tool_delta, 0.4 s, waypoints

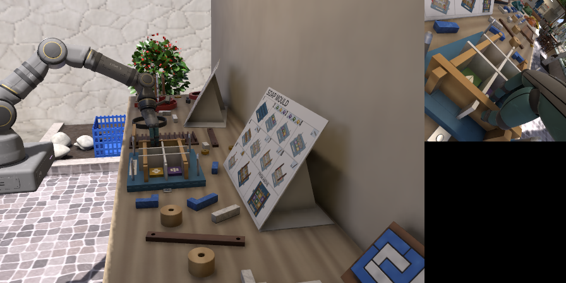R -198 422 1257, 6 100 1, 19 0 -98, 8, tips 13 29 105, 18 49 106, 3 49 105. Base. Camera 490, 0 32 95, 100 0 0

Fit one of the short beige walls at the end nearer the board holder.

R499500502500500500503t500498500i500502500m500502500 B500500500
